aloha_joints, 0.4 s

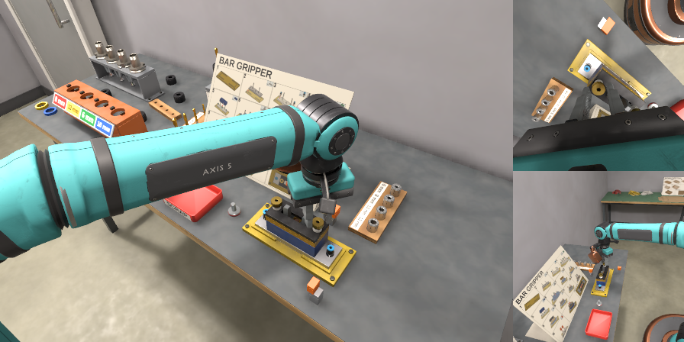R joints 39 0 102 0 78 -72, 520 -371 124, 0 0 -100, -55 83 0, 29. Camera 90 -457 666, 66 32 -68, 37 -93 -9
[0.678, -0.007, 1.778, -0.002, 1.368, -1.263, 0.26]

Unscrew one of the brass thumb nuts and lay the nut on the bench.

[0.679, -0.007, 1.779, 0.001, 1.370, -0.223, 0.26]
